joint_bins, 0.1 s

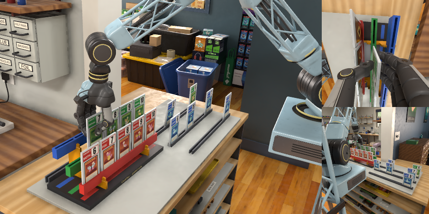R joints -29 41 10 85 -14 51 50, 708 438 218, 11 -2 -99, 99 -8 11, 0, tips 0 -13 175, 30 9 178, 0 9 178, -30 9 178. Torso joints 583. Base. Camera 92 1245 743, 39 -83 -40, -89 -45 5

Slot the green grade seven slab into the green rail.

128 128 128 128 128 127 128 0 128 128 128 128 128 128 128 128 128 128 128 128 128 128 128 128
